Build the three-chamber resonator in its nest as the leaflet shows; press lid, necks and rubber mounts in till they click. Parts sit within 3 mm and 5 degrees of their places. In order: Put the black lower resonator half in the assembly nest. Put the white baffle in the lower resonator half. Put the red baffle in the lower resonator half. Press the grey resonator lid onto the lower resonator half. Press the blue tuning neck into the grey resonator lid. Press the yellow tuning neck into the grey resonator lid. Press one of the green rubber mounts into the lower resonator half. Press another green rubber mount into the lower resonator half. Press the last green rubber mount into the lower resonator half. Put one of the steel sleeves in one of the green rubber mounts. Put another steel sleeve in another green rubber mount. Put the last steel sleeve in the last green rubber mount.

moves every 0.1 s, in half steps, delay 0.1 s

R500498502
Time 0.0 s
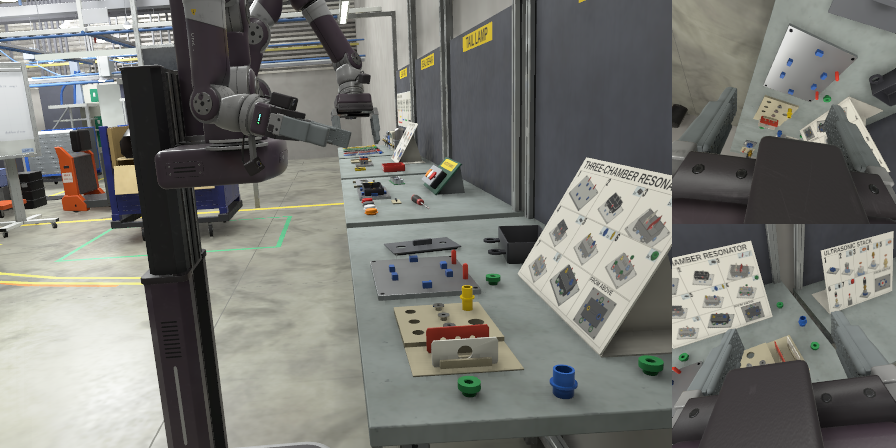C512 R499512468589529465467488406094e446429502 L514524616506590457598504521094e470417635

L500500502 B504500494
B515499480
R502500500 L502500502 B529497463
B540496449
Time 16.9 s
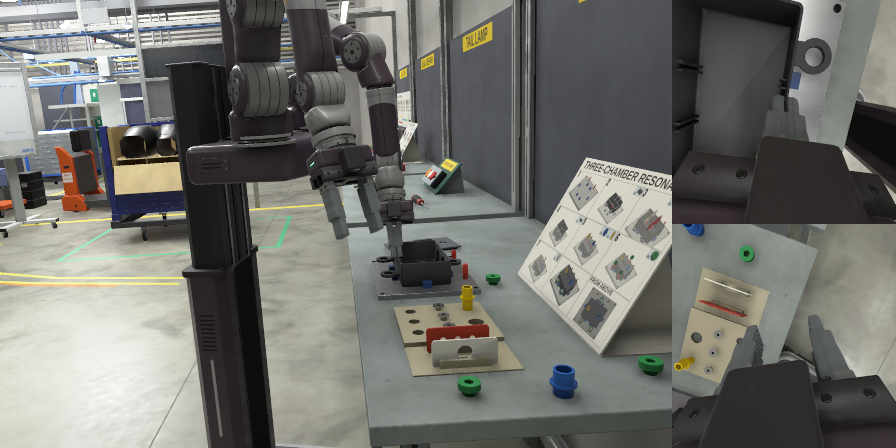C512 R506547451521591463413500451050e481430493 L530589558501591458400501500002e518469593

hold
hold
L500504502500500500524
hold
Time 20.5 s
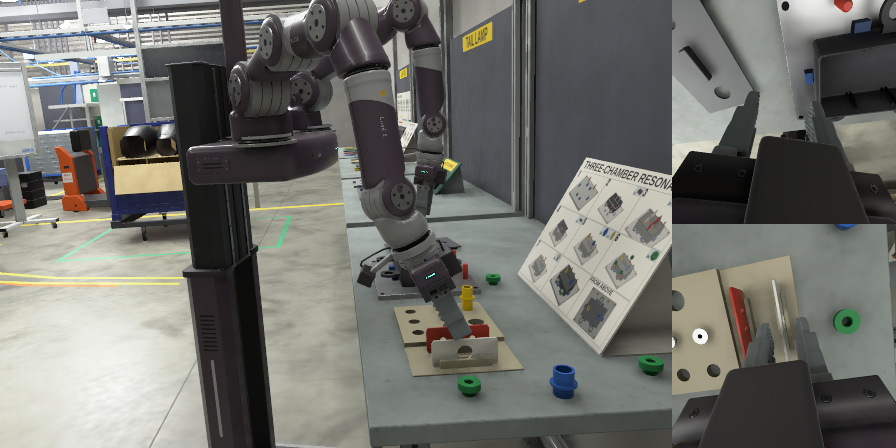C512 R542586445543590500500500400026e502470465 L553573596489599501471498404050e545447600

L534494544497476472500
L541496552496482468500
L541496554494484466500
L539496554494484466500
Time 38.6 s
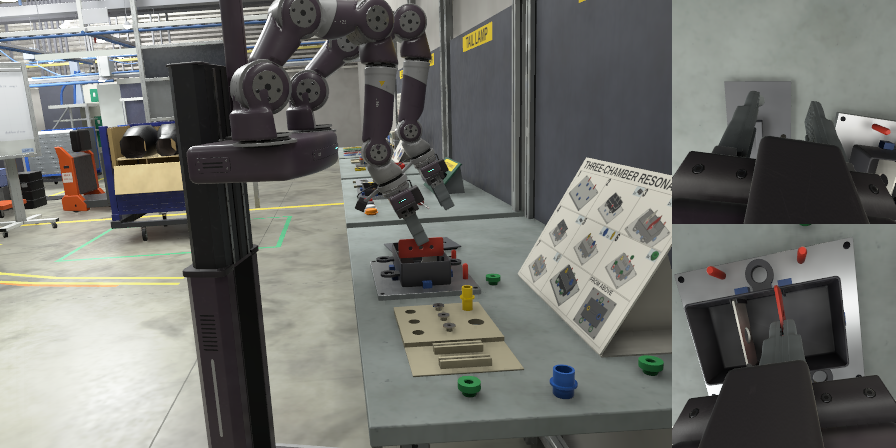C512 R545579555542591500500500400002e519458553 L573572621542591499499500400050e549451622

R498502500
hold
hold
R498510498
R498522498
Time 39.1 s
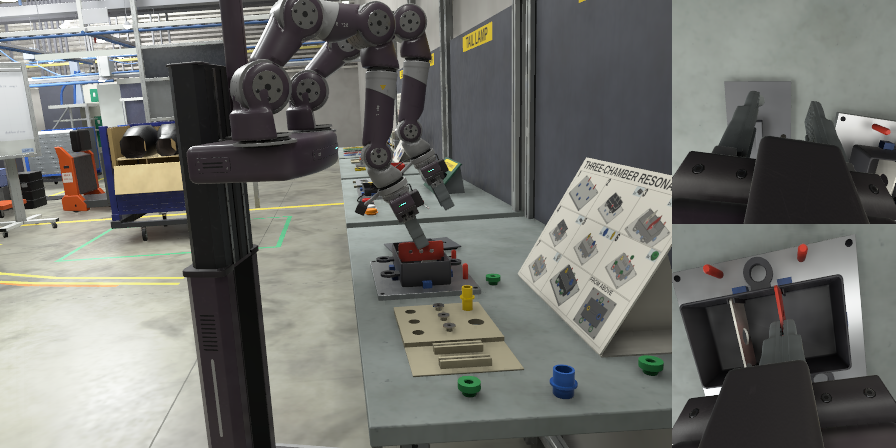C512 R545581555542591500500500400002e519460553 L573573621542591499499500400050e549451622

R498526498
R498526500
R498526500
R498524498
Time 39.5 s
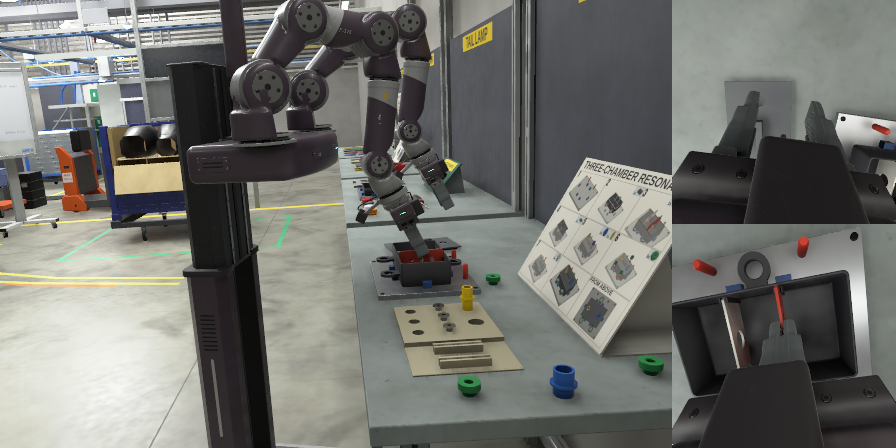C512 R545587555542591500500500400002e521465554 L573572621542591499499500400050e549451622

R498514498
R498504498
hold
hold
R498502498500500500518
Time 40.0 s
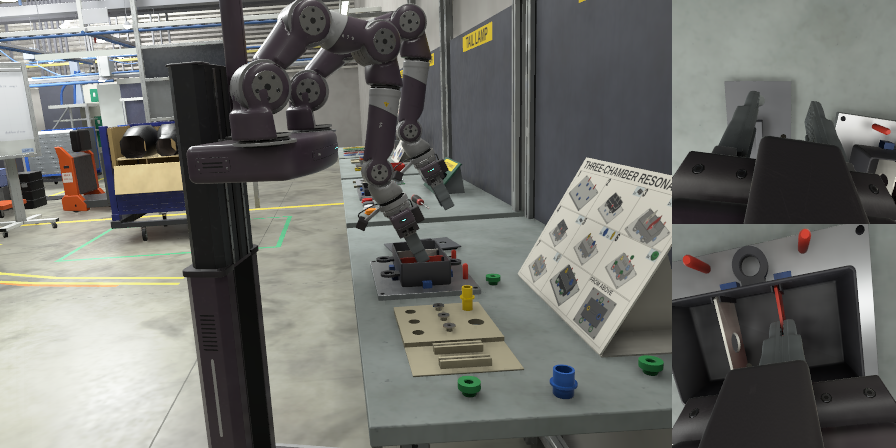C512 R545590555542591500500500400002e522469554 L573572621542591499499500400050e549451622

hold
hold
hold
hold
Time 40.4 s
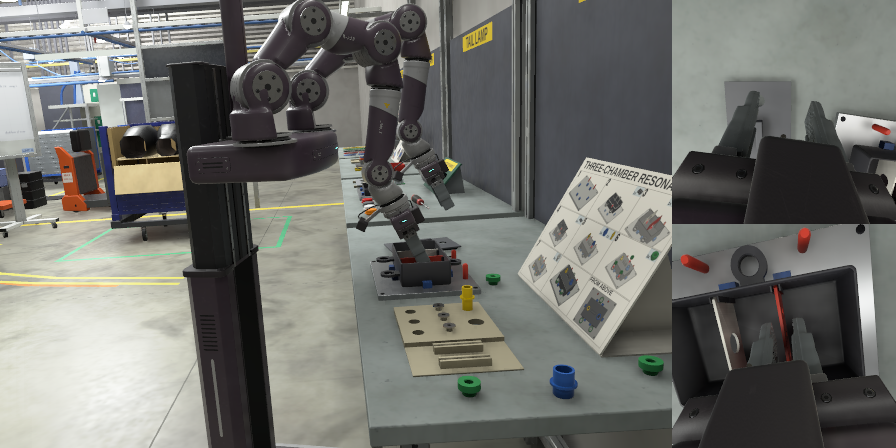C512 R545590554542591500500500400020e522469554 L573573621542591499499500400050e549451622

hold
R498498500
R498482500 L494496500500508500528
R498452500 L488494501500522500500
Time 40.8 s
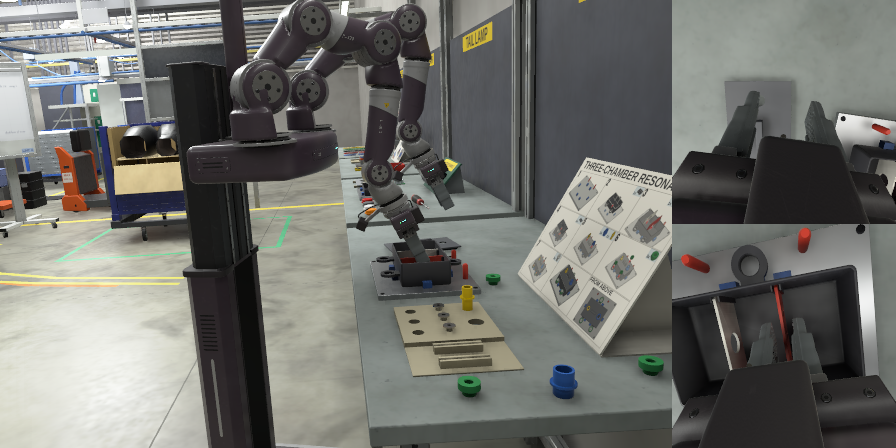C512 R545590555542591500500500400020e522469554 L573572621542591499498500400050e549451622

R497436482500504500500 L482496501500534500500
R497436450500512502500 L478506503500538500500
R498442422500518500500 L480514503500538502500
R497450404500520500500 L482518503500536502500
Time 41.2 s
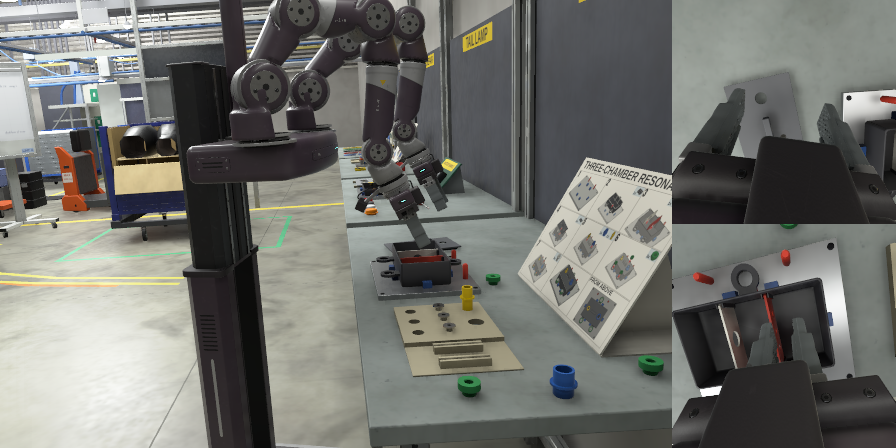C512 R545577548542591498495501400020e519457549 L570573622541591489474500404078e548451628

R497458396498522500530 L482518503500536500500
R495462394498522500500 L480518503500536500500
R495464394498522500500 L480518503500536500500
R495468394498522500500 L482518503500536500500
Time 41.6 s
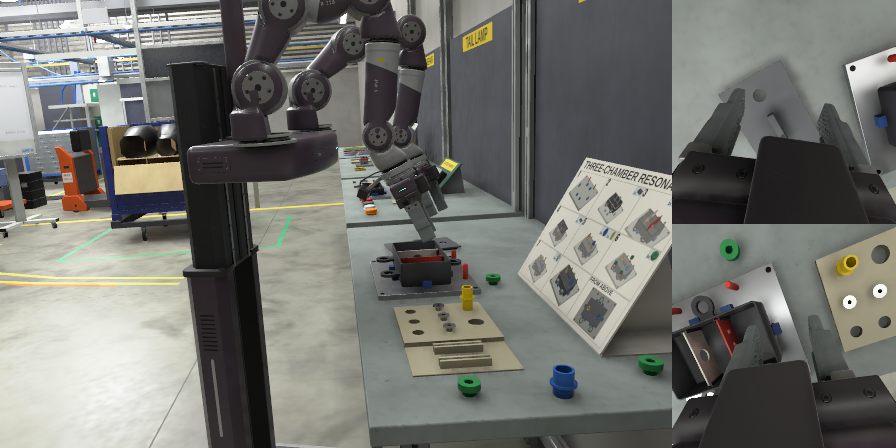C512 R545567523541591491478501402050e516446527 L566578623535591477445500416078e549456637

R494470392498522500500 L482518505500536500500
R496472390498522500500 L480518505500536502500
R495482398498520500500 L482518505500536500500
R496492414498516500500 L482520503502536500500
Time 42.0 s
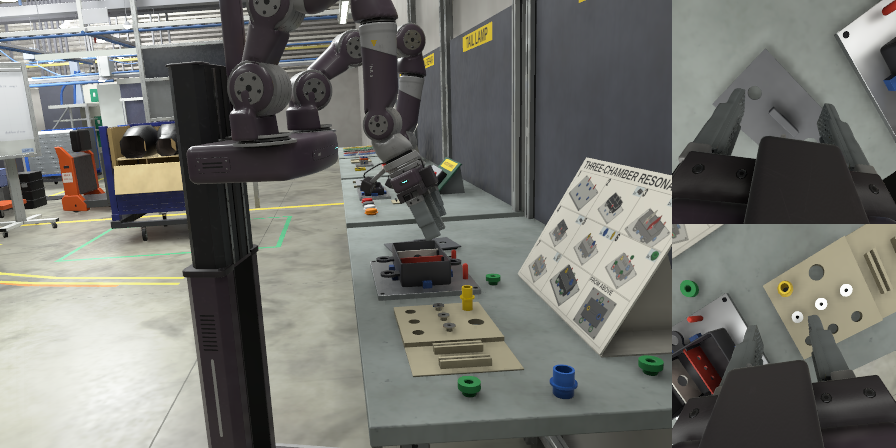C512 R545562503540591486465500406050e511442515 L563582624528591470427500432078e550459642

R497498440498512500500 L482520505502536500500
R497500472 L482518505500538500500
L482520505500536500500
L482520507502536500500
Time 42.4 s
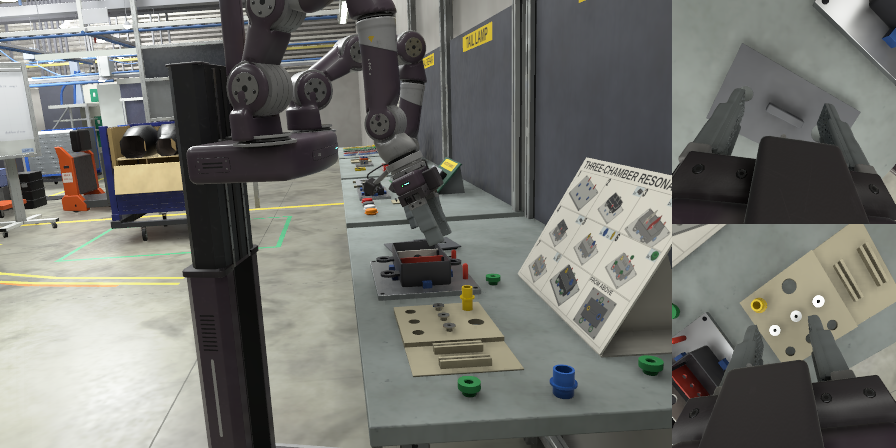C512 R544562492538591483459500409050e509442508 L559587625518591464410500455078e551464647

L482520507502536500500
L482520505500536500500
R498500498 L484514503500528500500
L492506502502514500500
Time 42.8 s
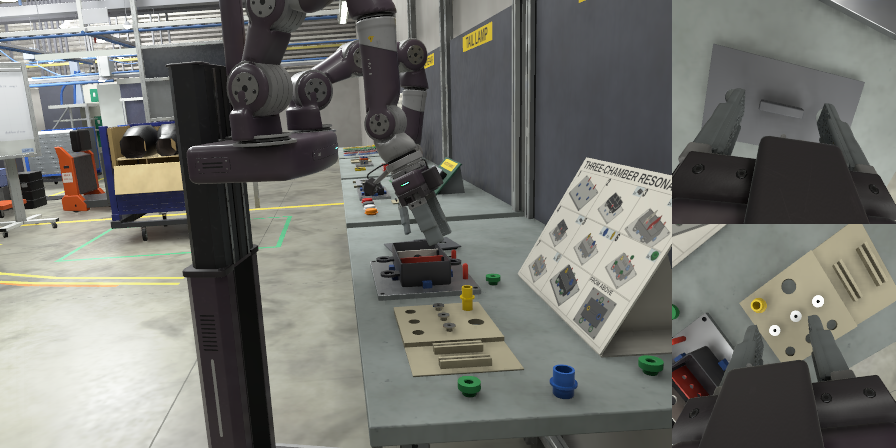C512 R544562492538591482459500409050e509442508 L556592626508592461402500481078e552469650

hold
hold
hold
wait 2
L498498496
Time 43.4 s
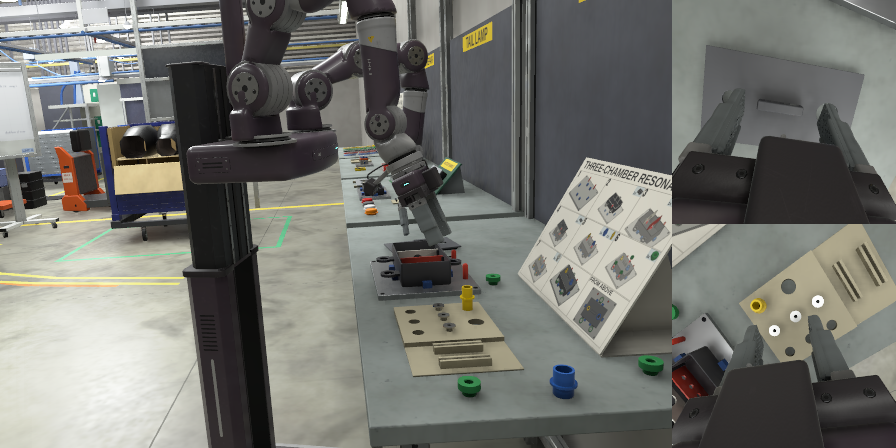C512 R544562492538591482459499409050e509442508 L555592627507592461401500484078e552469650

hold
hold
hold
L498504506
L501512510
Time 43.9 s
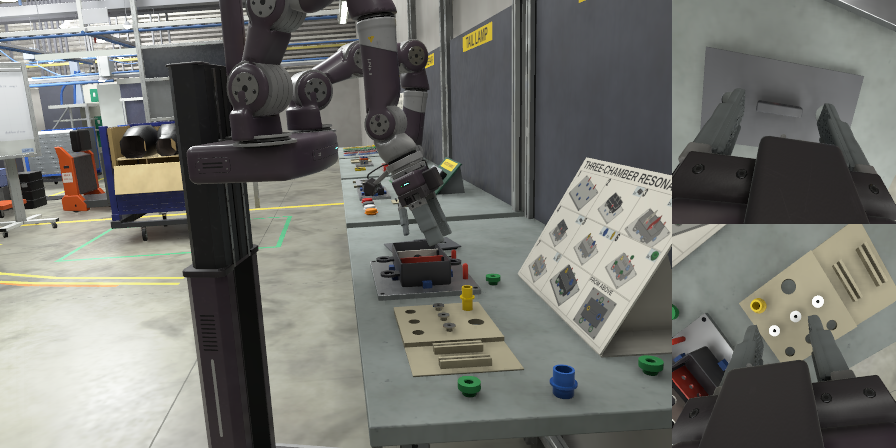C512 R544562492538591482459499409050e509442508 L555592626507592461401500484078e552469649

L500522504
L502526496
L500522492
L500516494
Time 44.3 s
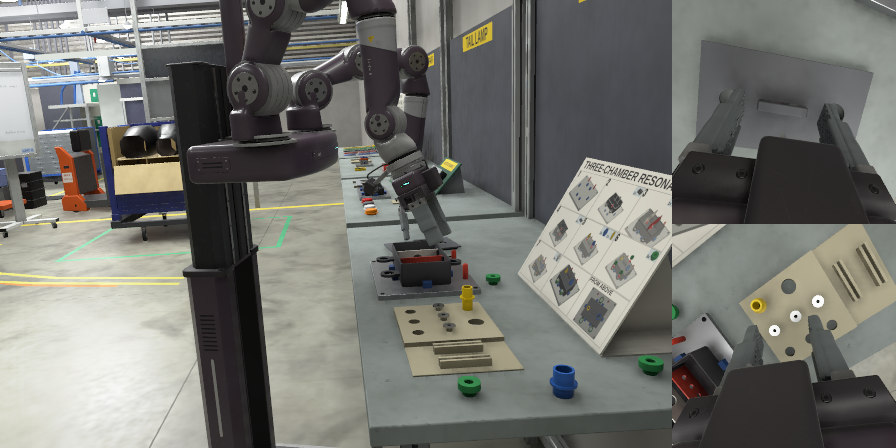C512 R544562492538591482459499409050e509442508 L556597627506592461401500484078e553474650

L498510496
L498502500500498500500
hold
L498498500500500500460
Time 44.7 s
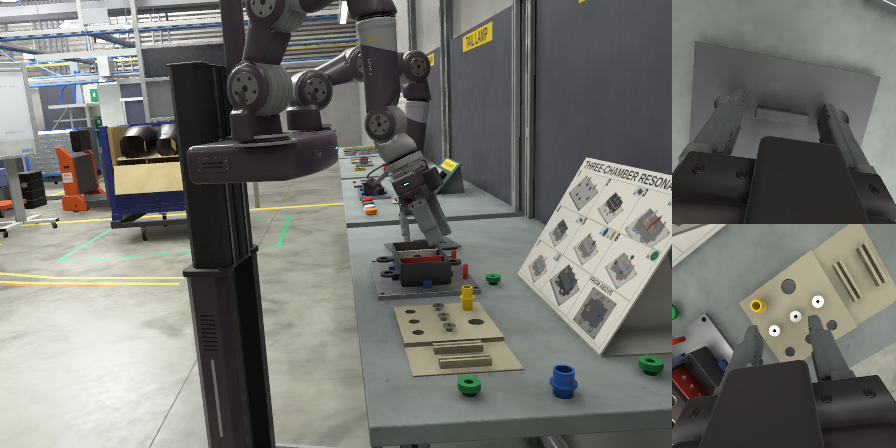C512 R544562492538591482459499409050e509442508 L556599626507592461401500484078e554477650

L498498498500500500460
L498498498500500500460
L498498500500500500490
L498498500500500500490
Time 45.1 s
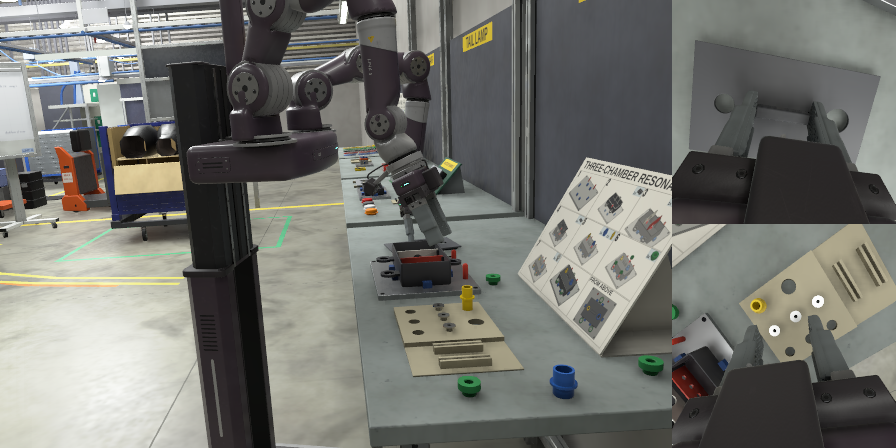C512 R544562492538591482459499409050e509442508 L556599626506592461401500484054e554476650

L498498500500500500490
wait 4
L498470494500488500500
L497444486500476500500
L494434470500468500500
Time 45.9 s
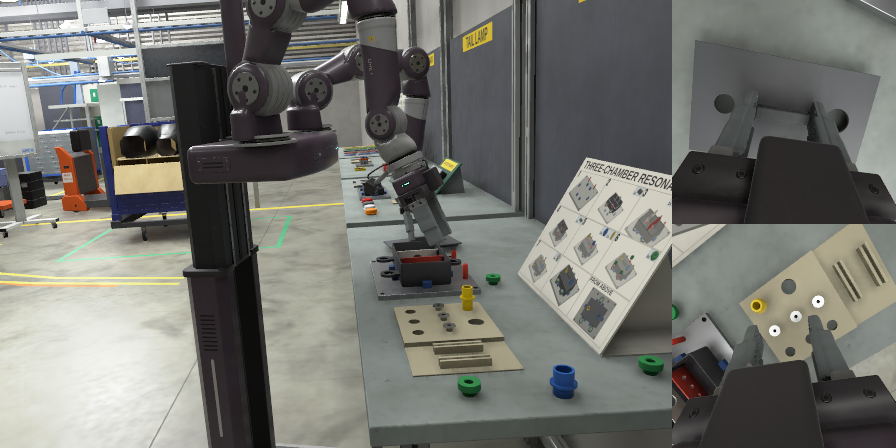C512 R544562492538591482459499409050e509442508 L556595626509592462403500477054e553474649

L492438452500464500500
L489446442500462500500
L489454436498462500500
L488460433498462500500
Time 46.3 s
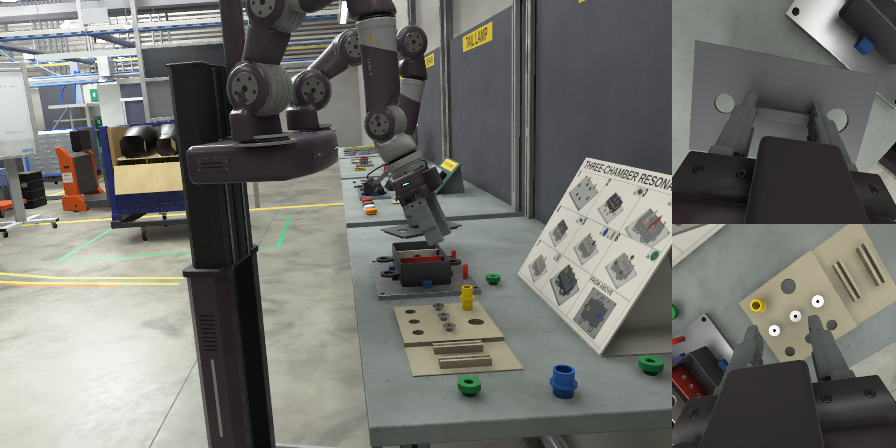C512 R544562492538591482459499409050e509442508 L555583615519592466413500451054e551461639

L486466431500462500500
L486472431500462500500
L484474431498462500500
L484478429498462500500
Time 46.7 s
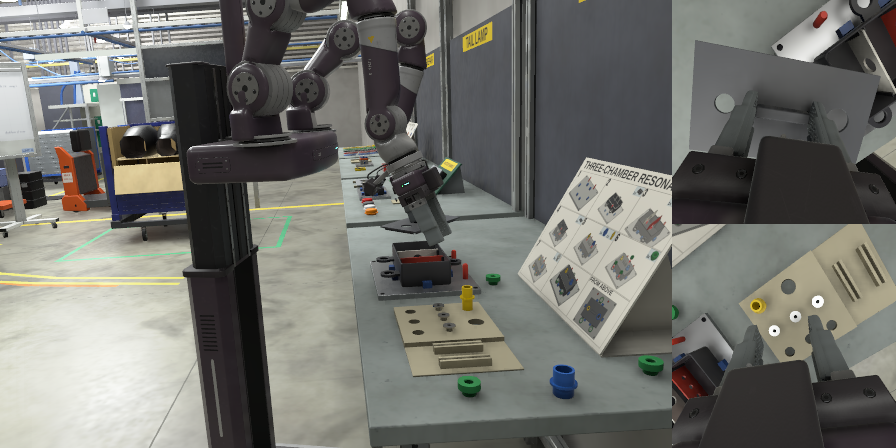C512 R544562492538591482459499409050e509442508 L553576600528592473431500428054e548455617

L486482429500464500500
L486486427500464500500
L486488427500462498500
L486490427500462498500
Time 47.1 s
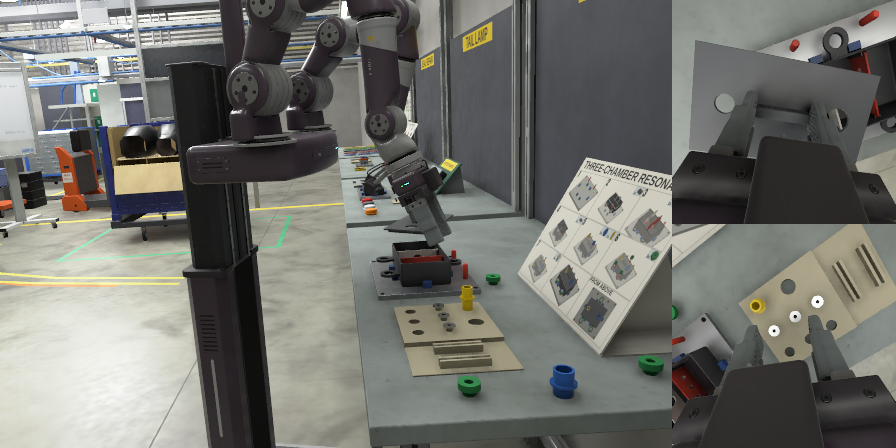C512 R544562492538591482459499409050e509442508 L550572584535592482454500411054e539451592

L486494427500464500500
L484500429498464500500
L484506429498462500500
L487518439500464500500
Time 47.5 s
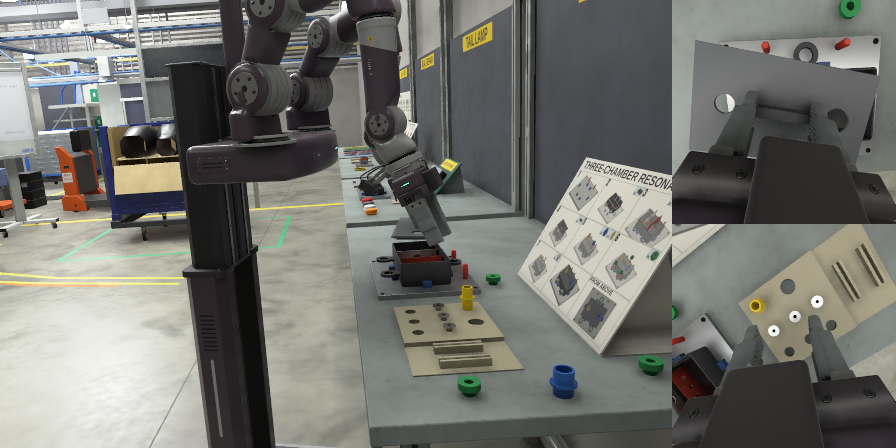C512 R544562492538591482459499409050e509442508 L546573565539592494485500401054e522450570

L490526452500470500500
L495518476498482500500
L498506494
hold
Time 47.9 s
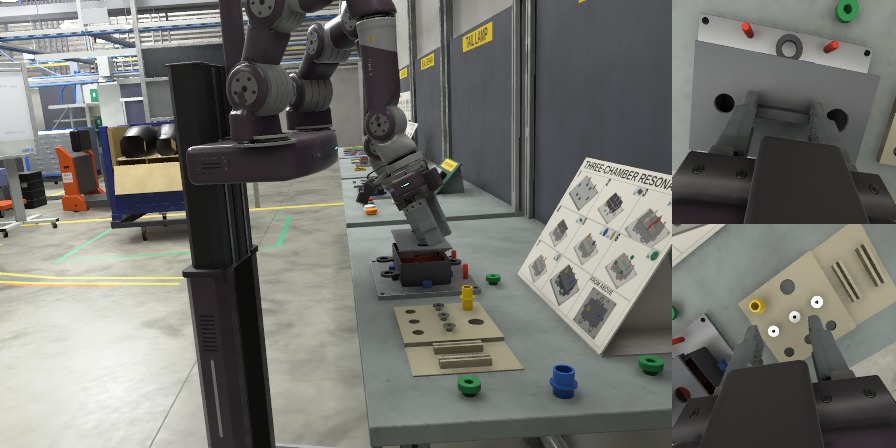C512 R544562492538591482459500409050e509442508 L545577558539592500500500400054e519454563

hold
hold
hold
L498498504
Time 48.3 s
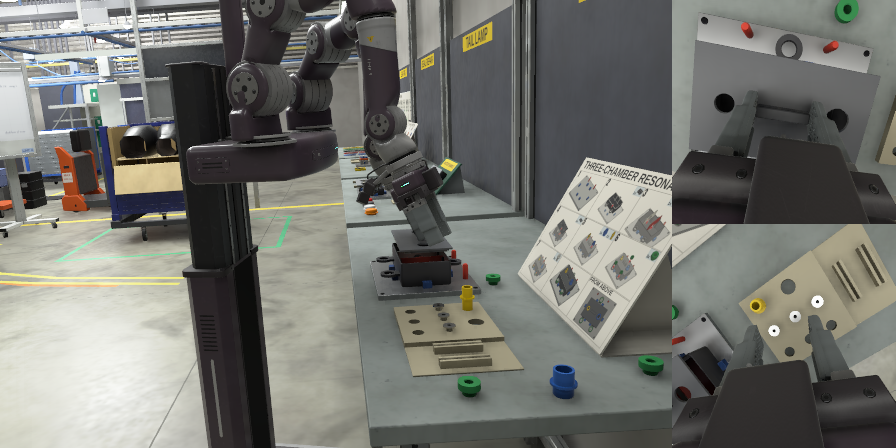C512 R544562492538591482459500409050e509442508 L545577558539592500500500400054e519454564

hold
hold
hold
L498514504
L496530504
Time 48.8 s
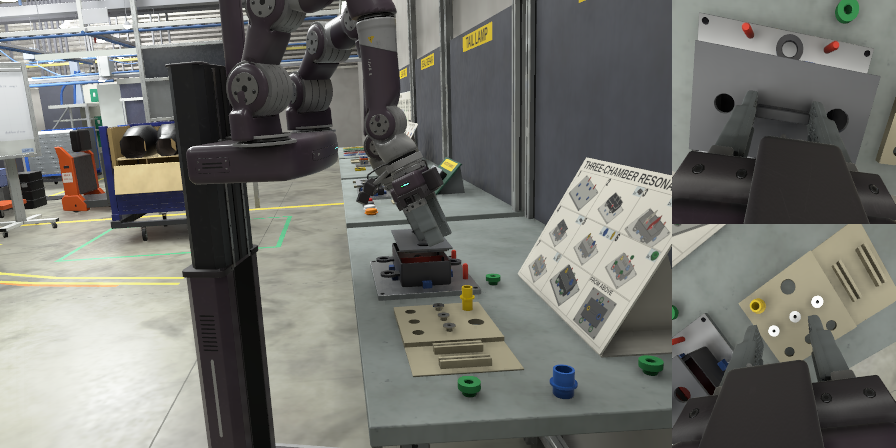C512 R544562492538591482459500409050e509442508 L545577559539592500500500400054e519454564

L498530504
L498520502
L498510502
hold
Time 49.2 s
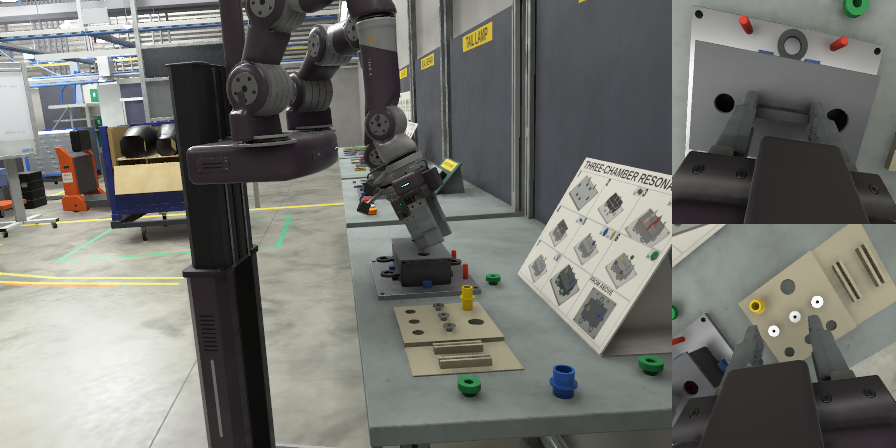C512 R544562492538591482459500409050e509442508 L545583559539592500500500400054e520460562

hold
hold
L500502502
L502508502
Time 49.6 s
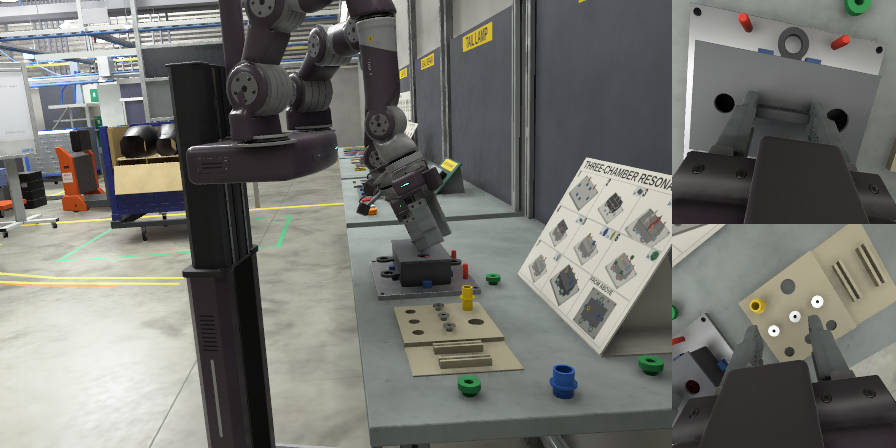C512 R544562492538591482459500409050e509442508 L545583559539592500500500400054e520461562

L502514502
L504518502
L504522502
L506522502
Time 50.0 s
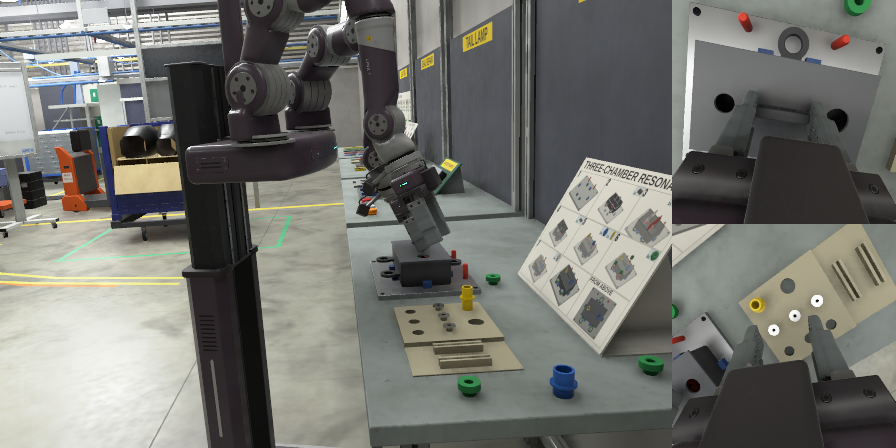C512 R544562492538591482459500409050e509442508 L545584559539592499500499400054e520461562

hold
hold
L502508502
L500494502
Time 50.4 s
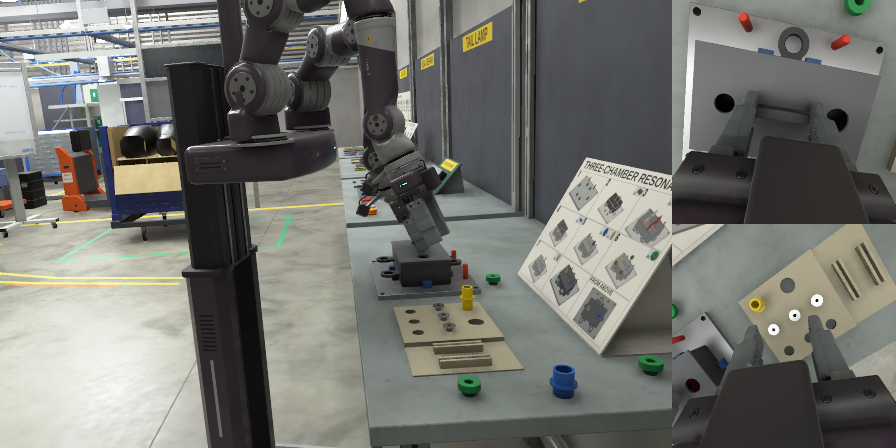C512 R544562492538591482459500409050e509442508 L545584559540592499500499400054e520461562

L500492502
L500492502
hold
hold
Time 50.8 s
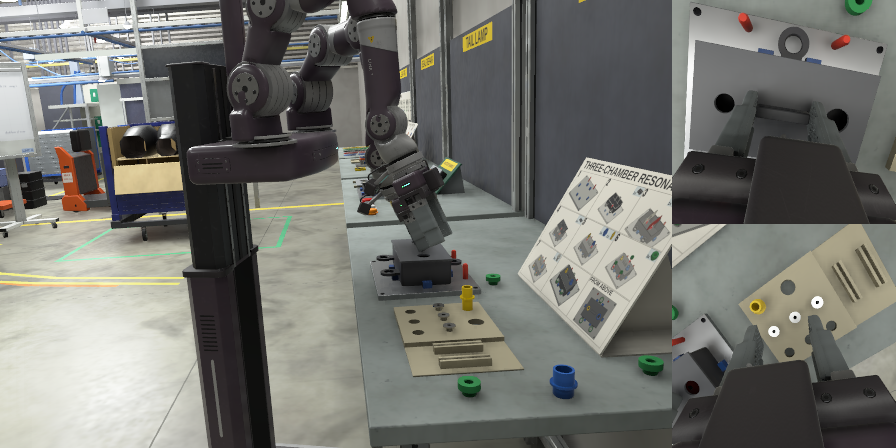C512 R544562492538591482459500409050e509442508 L545583559538592500500500400054e520460562

hold
hold
L500500500
L500504502500500498518
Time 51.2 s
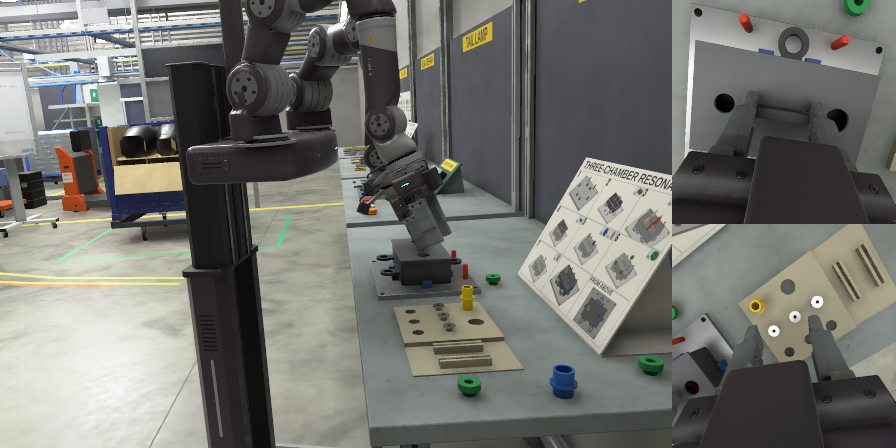C512 R544562492538591482459500409050e509442508 L545583559538592500500500400054e520460562

hold
hold
hold
hold
hold
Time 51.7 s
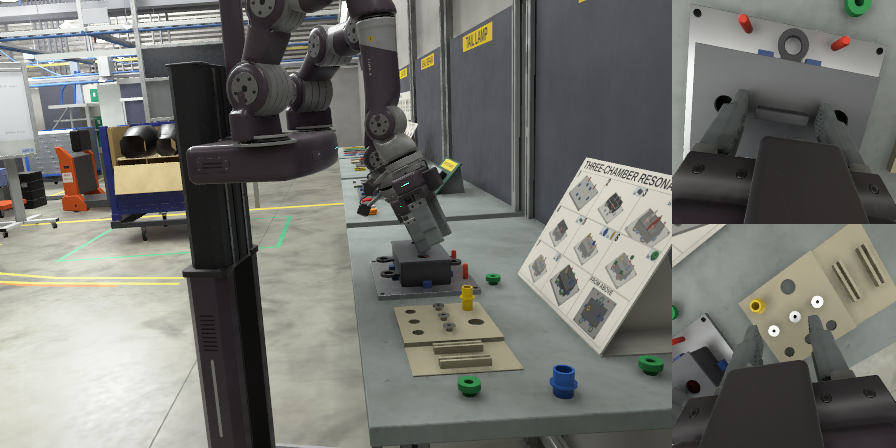C512 R544562492538591482459500409050e509442508 L545584559539592500500500400072e520461562

L498474502
L498450502
L498444502
L498450502500500500478
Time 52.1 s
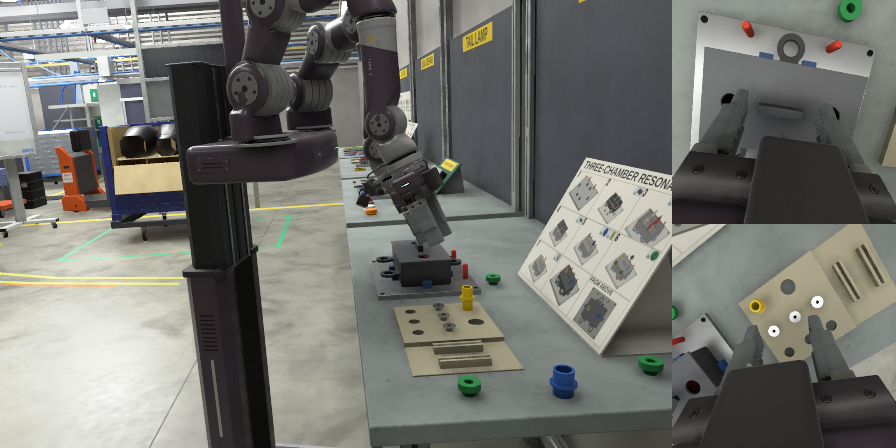C512 R544562492538591482459500409050e509442508 L545577559539592500500500400072e519456563

L498458502
L498470502
L498484502
hold
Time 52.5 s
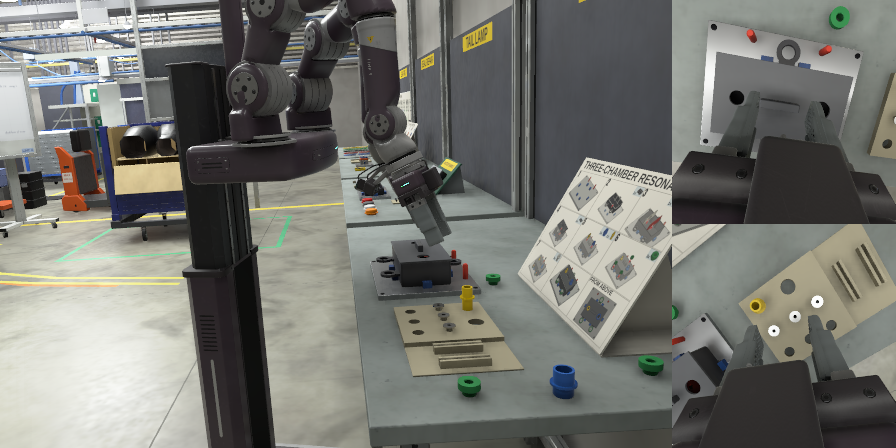C512 R544562492538591482459500409050e509442508 L545569559539592499500499400050e517447567

L500498504
hold
L498498502
B499493507
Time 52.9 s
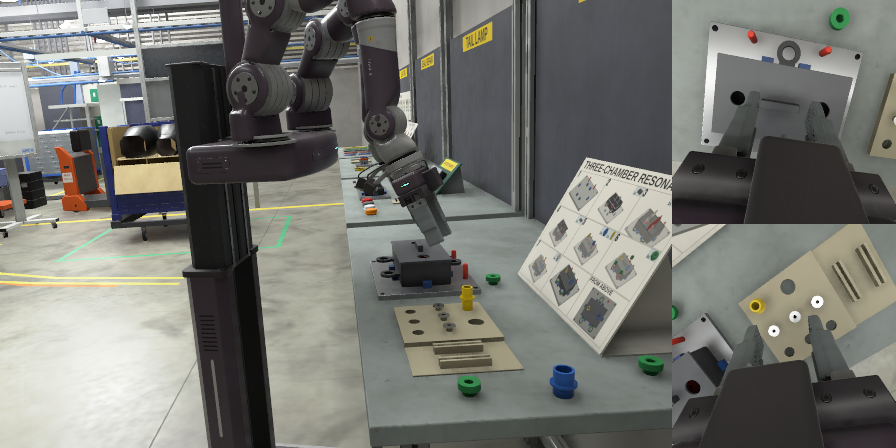C512 R544562492538591482459500409050e509442508 L545569559539592500500500400050e517447567

B497482518
B496470531
B495459541
B494450550
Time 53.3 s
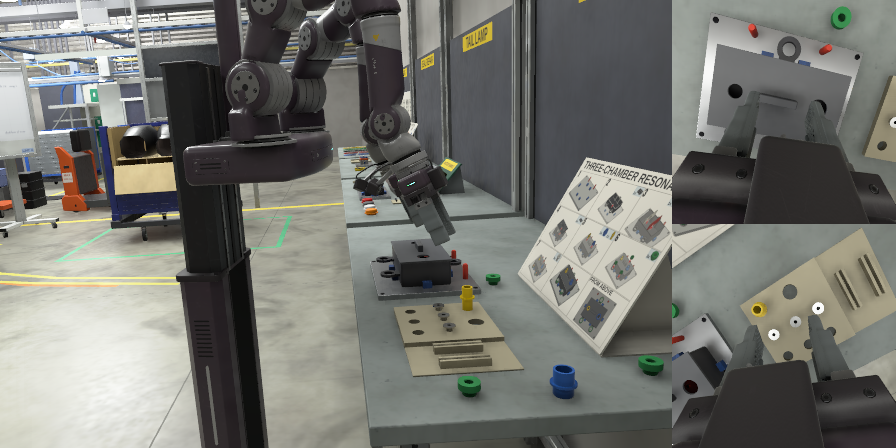C512 R547561490539591484465499406050e510442504 L543569557539592502507499400050e515447563

B493443557
B493440561
B493439562
B494442559
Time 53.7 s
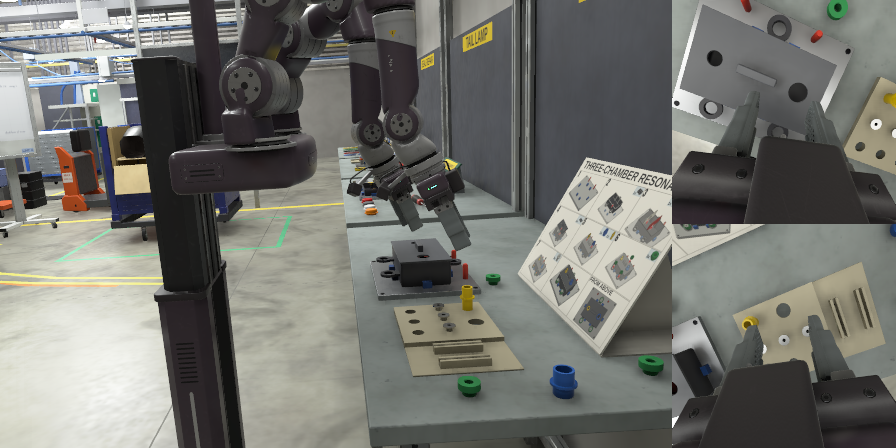C512 R553562482541591492482500402050e515442491 L538569547538592509524500403050e509447550

B494447554
B494454546
B495464536
B497476524
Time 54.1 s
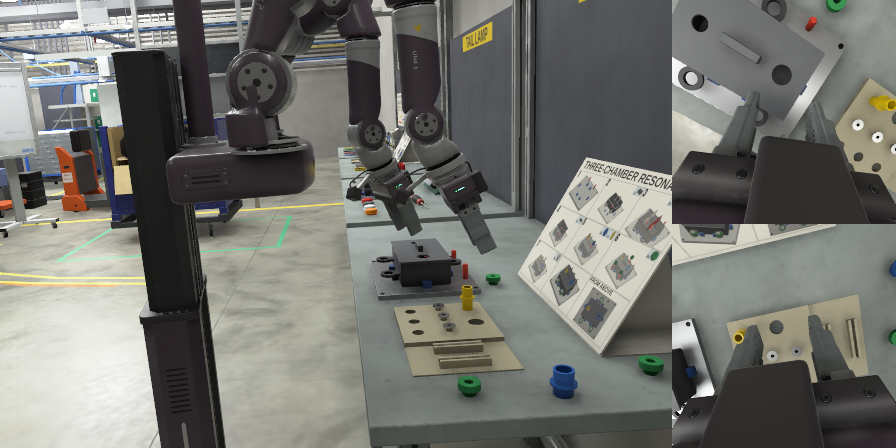C512 R561562476542591499498500400050e523442478 L535569538536592515539500408050e506447535

B498489512
hold
hold
hold
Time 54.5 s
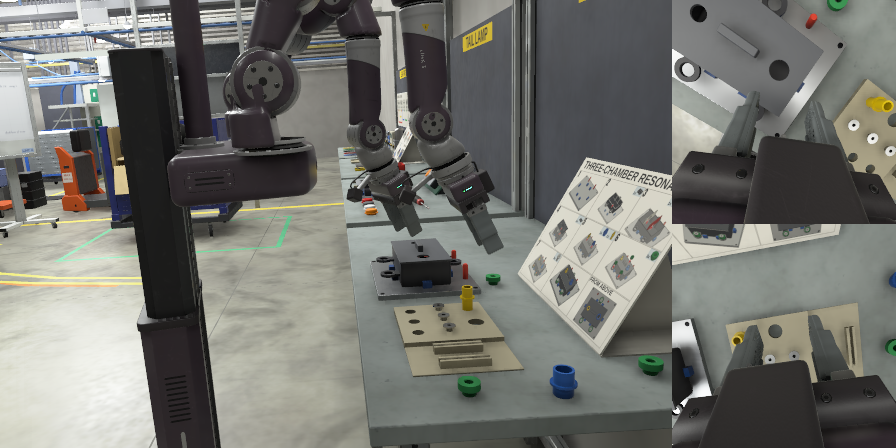C512 R562562477542591500500499400050e523442477 L535569538536592516541500409050e506447534

hold
hold
hold
hold
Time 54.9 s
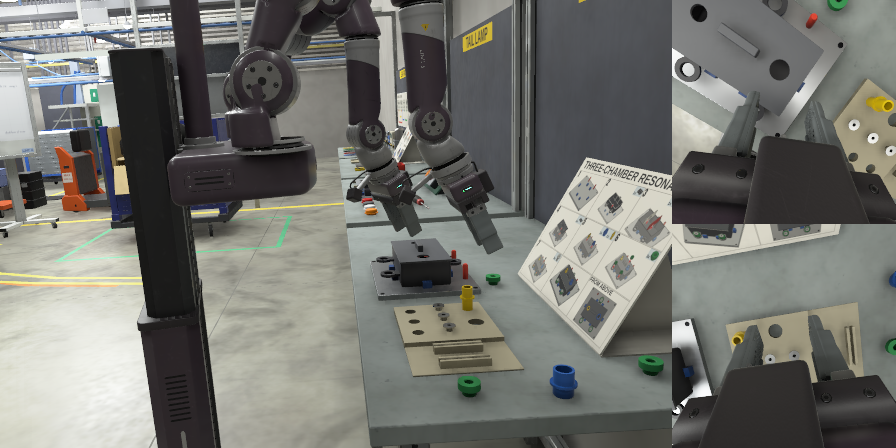C512 R562562476542591500500500400050e523442476 L535569537536592516541500409050e506447533

hold
R501496478500508500500 L499488528
R507498446500518500500 L501480556500498500500
R512512423500524500500 L502482580500494498500
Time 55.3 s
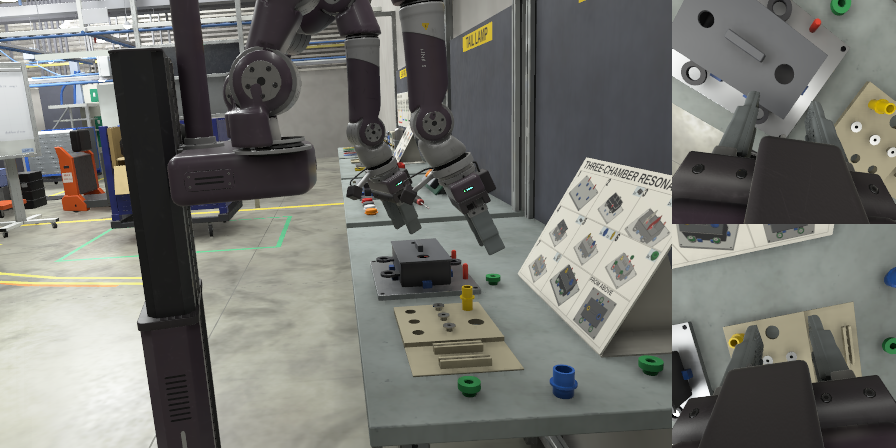C512 R562562473542591498496500400050e523442475 L535567542536592516541500409050e506446535

R513528411500528500500 L503488598500490498500
R513538405498528498500 L503494606502488500500
R511540405498528498500 L502498608502488500500
R511544405498526500500 L502500608502488498500
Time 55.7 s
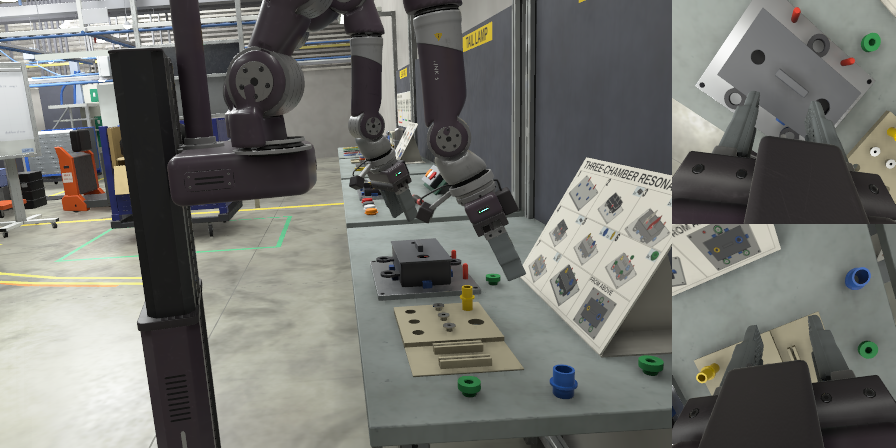C512 R566568453541591490477500403050e527447464 L536565562535592518548499412050e510443551

R511546407498524500500 L502500608502488498500
R509550409498524498500 L502502608502488500500
R510552413498522498500 L504504608502490498500
R508550429500518500500 L506506608502492498500
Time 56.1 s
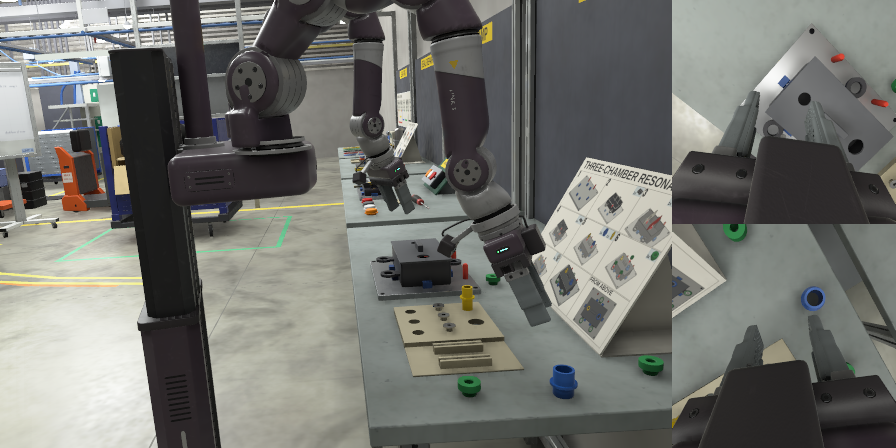C512 R570581431539590482458500409050e531462448 L537566588534591521555499416050e512444575

R505542448500512500500 L504506608502492500500
R501524472498506498500 L504508608502492500500
L503508606
L504512608502498498500
